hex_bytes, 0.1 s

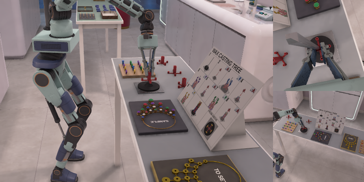R 82 569 1419, 8 88 -46, -99 0 -17, 15. Base. Camera 658, 1 43 90, 100 -3 0

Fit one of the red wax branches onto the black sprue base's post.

7F57FD81C800800800ED5800800800
